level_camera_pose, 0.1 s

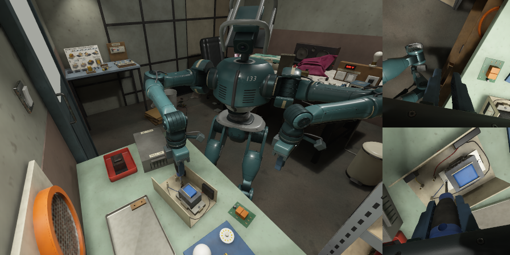R -61 501 467, 1 100 0, 41 -1 -91, 31. L 314 490 464, 0 100 0, -72 0 -69, 18. Base. Camera 662, -2 56 83, 100 3 0
R485625367501600500541499409031 L579623366500600500428500431018 B500500500

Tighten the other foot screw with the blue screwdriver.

R485625367501600500544499410000 L578623366
